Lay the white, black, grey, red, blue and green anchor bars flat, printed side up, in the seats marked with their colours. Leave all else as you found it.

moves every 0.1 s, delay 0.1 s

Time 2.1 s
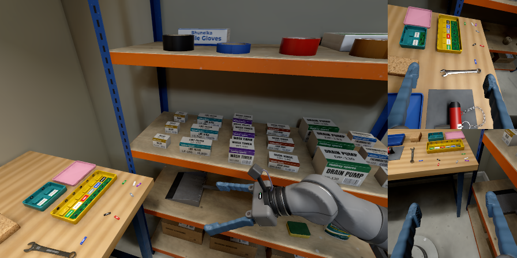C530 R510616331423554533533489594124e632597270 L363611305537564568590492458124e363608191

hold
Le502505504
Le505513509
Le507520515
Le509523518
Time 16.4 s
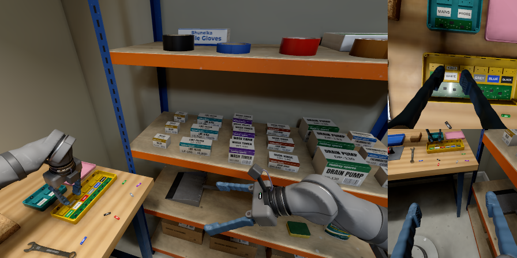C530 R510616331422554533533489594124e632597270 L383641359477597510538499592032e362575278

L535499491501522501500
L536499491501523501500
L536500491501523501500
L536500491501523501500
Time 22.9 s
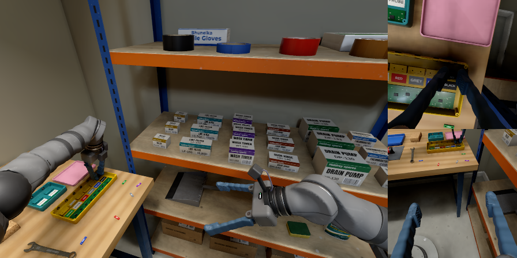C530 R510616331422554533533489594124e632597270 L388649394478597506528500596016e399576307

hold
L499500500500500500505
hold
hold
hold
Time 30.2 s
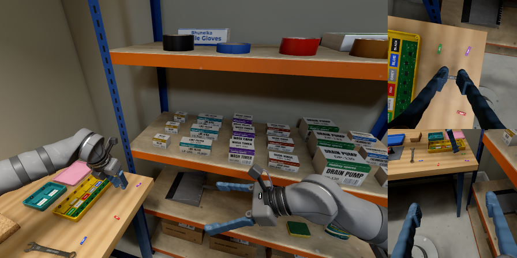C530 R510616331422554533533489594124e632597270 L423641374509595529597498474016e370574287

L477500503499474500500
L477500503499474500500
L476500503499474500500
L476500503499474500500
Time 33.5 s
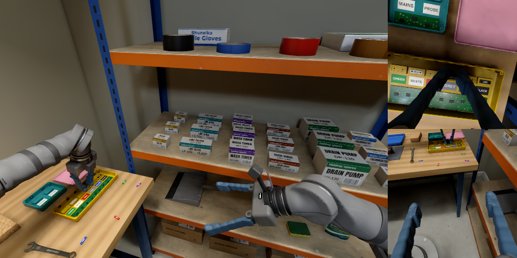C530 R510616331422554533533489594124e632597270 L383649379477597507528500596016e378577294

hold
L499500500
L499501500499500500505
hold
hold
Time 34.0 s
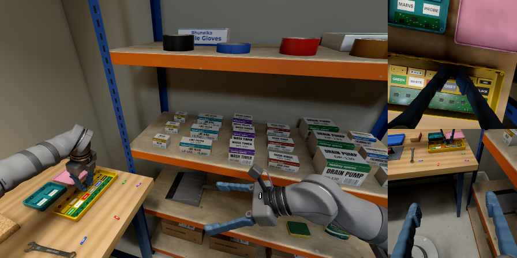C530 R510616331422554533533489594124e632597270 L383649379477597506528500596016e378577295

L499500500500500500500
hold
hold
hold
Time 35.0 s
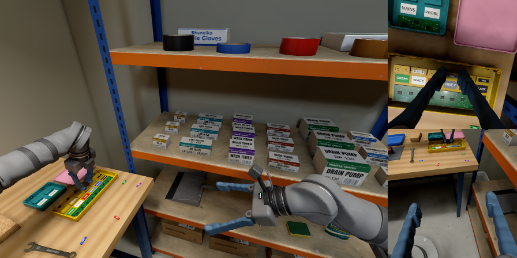C530 R510616331422554533533489594124e632597270 L383646379477597507529500596022e377575294

L518489488501521500500
L520496486501523500500
L521498485501524500500
L522500484500524500500
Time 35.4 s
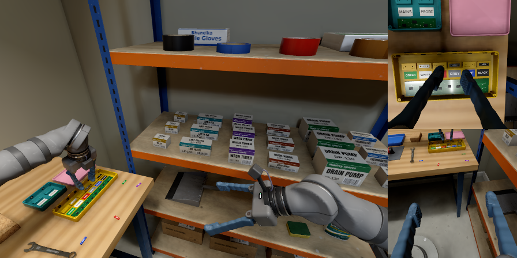C530 R510616331422554533533489594124e632597270 L389641375479597514551499586032e371573288

L522500484500524501500
L522500484500524501500
L522500484501524500500
L522500485501524500500
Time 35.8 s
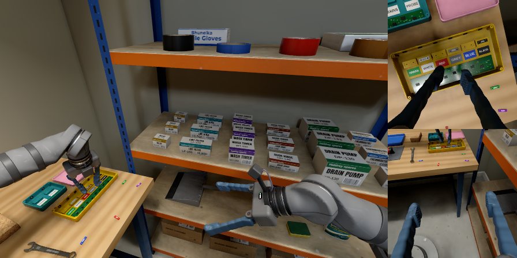C530 R510616331422554533533489594124e632597270 L395641370482597518569499572032e367573285

L522500484501524500500
L522500485501524500500
L522500484500524500500
L522500484500524500500
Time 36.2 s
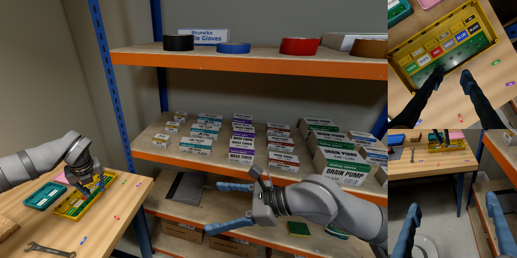C530 R510616331422554533533489594124e632597270 L402641365488596524586499551032e364573281

L522500484501524500500
L522500484501524500500
L522501484501524500500
L522501484501524500500
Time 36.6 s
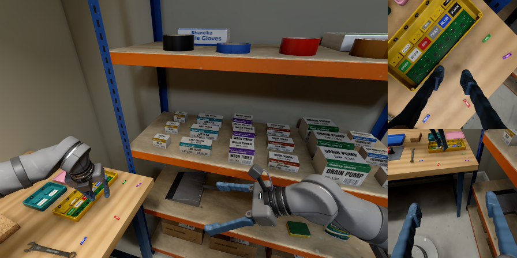C530 R510616331422554533533489594124e632597270 L409641360494596527597498526032e361573278

L522500484501524500500
L522500484501524500500
L522500484501525500500
L522502484500525501500
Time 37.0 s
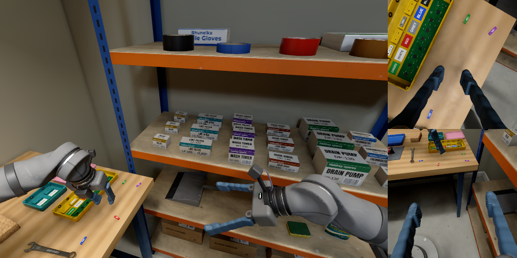C530 R510616331422554533533489594124e632597270 L416641355501596529600499499032e359573275

L522504484500524501500
L520508486501524500500
L518512487501523500500
L514517490501520500500
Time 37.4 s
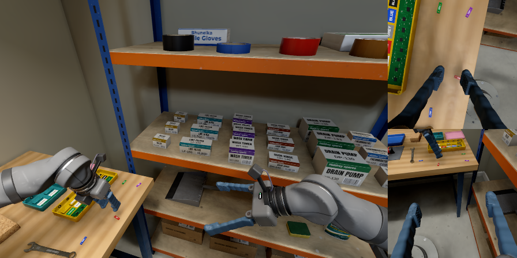C530 R510616331422554533533489594124e632597270 L423642350508595529596500472032e359573274

L510519493500516500500
L506516496500510500500
hold
hold
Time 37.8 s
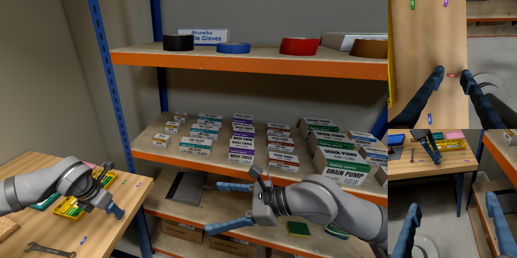C530 R510616331422554533533489594124e632597270 L427648347514595527588500453032e359576273

hold
hold
L500505500500500500494
L500509500
L500512500
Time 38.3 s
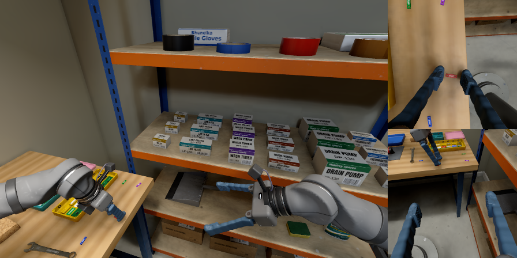C530 R510616331422554533533489594124e632597270 L427648347514595527588500453032e359576273

L500511500
L500508500
L500505500
L500505500
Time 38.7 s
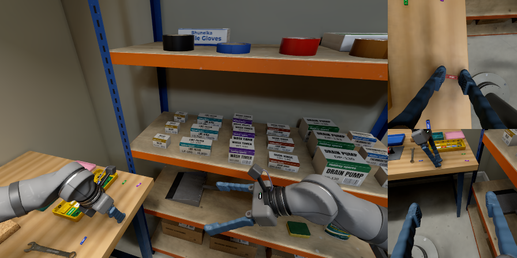C530 R510616331422554533533489594124e632597270 L427651347514595527588500453026e359577273

L500505500500500500489
hold
hold
hold
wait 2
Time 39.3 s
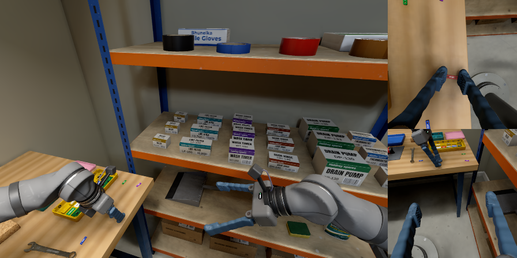C530 R510616331422554533533489594124e632597270 L428652347515595527588500452018e359577273

hold
hold
L499499501
L498492501
L497484502500495500500
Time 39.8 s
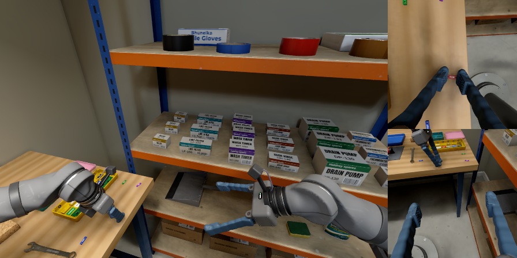C530 R510616331422554533533489594124e632597270 L427652347515595527588500453017e359577273

L495476502500490500500
L491476504499484500500
L487479506499480500500
L483483509499477499500
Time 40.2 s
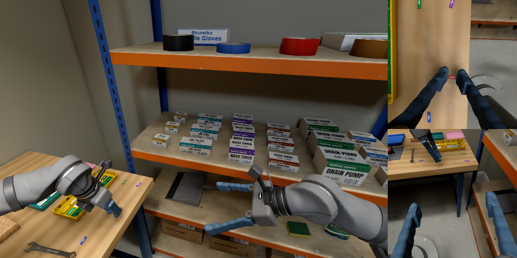C530 R510616331422554533533489594124e632597270 L425645348512595528593500463017e358575273

L480487511499476499500
L478492512499476499500
L477496512498476500500
L477499512499476500500
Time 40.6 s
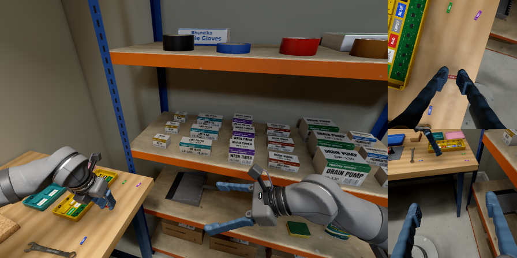C530 R510616331422554533533489594124e632597270 L419641352505596529599498488017e358573273

L477500512499476500500
L477500512499476500500
L477500512499476500500
L477500512499476500500
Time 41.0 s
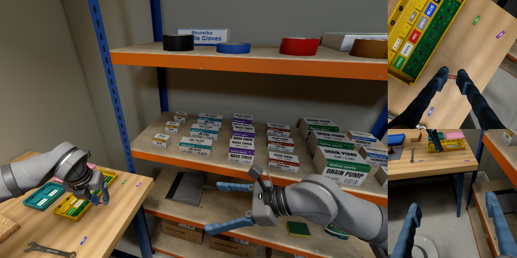C530 R510616331423554533533489594124e632597270 L412641355498596528599498515016e359574274

L477500512499476500500
L477500512499476500500
L477500511499476500500
L477500511499476500500
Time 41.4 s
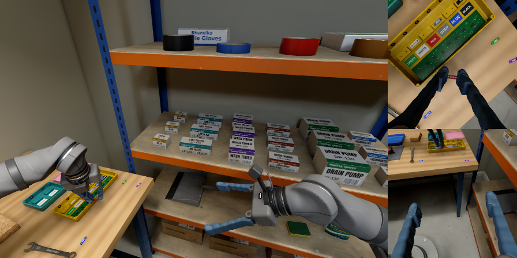C530 R510616331423554533533489594124e632597270 L404641359491596525591498541016e361574276

L477500511499476499500
L477500512499476499500
L477500512499476500500
L478500512499476500500
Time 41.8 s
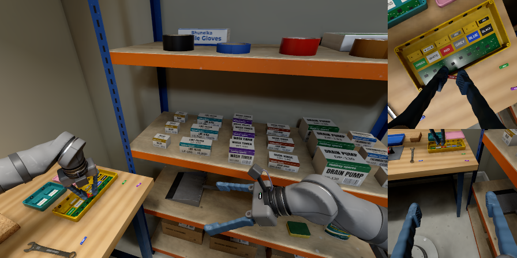C530 R510616331423554533533489594124e632597270 L396641363485597519575498566016e363574279

L478499511499476500500
L477500511499476500500
L477500511499476500500
L477501511499476500500
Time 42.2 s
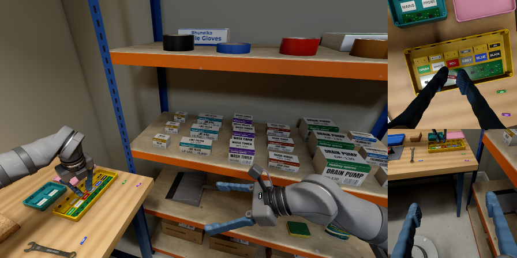C530 R510616331423554533533489594124e632597270 L389641367481597513554499584016e366574283

L478503511499477500500
L481508509499480500500
L485512508499484500500
L491511505
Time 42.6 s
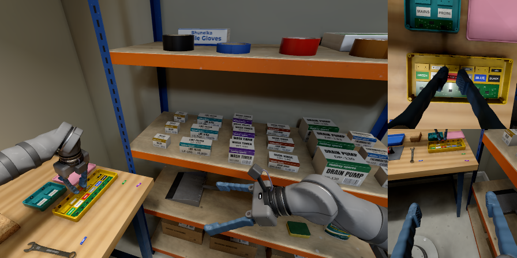C530 R510616331423554533533489594124e632597270 L383642370479597508535500594016e369574286

L495507502
hold
hold
hold
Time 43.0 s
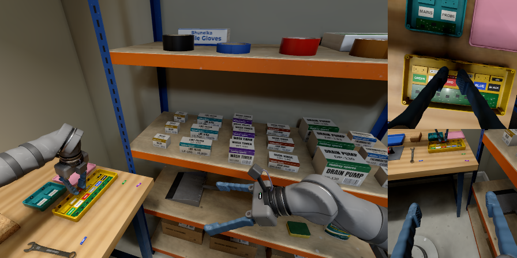C530 R510616331422554533533489594124e632597270 L381645371479597506530500596016e370575288

L500507500500499500500
L499513499500498500500
L499515499
L499512499
L500507500
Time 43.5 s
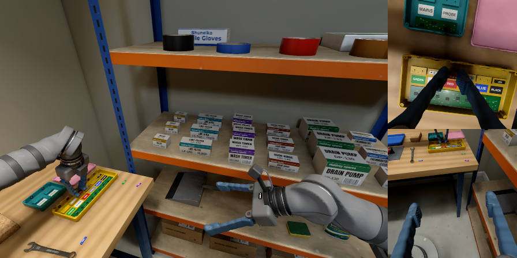C530 R510616331422554533533489594124e632597270 L381647371479597506528500596016e371577288

L500504500
L500502501
hold
hold
